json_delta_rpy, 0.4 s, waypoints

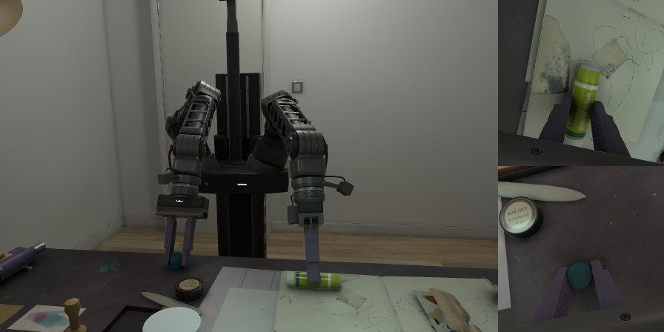R 730 0 20, 43 -2 -90, -6 -100 0, 29. L 789 299 32, 40 6 -91, 92 -1 40, 28. Camera 1437 269 378, -97 -14 -19, -14 99 -2

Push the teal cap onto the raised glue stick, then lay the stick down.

{"right": {"position": {"x": 0.2, "y": 0.2, "z": 5.0}, "grip": 0.00}, "left": {"position": {"x": -0.4, "y": -0.2, "z": 6.5}, "grip": 0.00}}
